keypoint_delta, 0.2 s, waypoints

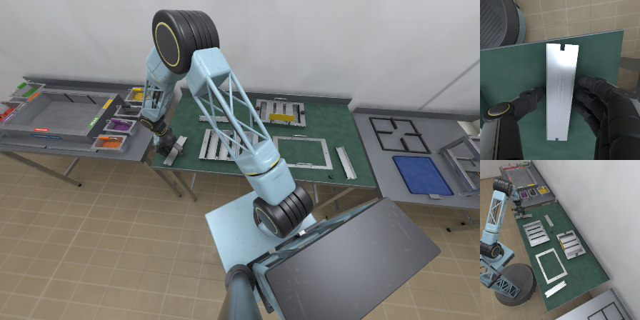R -404 810 542, 0 100 0, -96 0 28, 61, tips 0 -43 175, 30 42 178, 0 42 179, -30 42 178. Base. Camera 836, 0 86 51, 100 0 0

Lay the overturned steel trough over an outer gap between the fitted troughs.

R498500492504501498496501502t500499500i500500500m500500500r500500500 B500500500
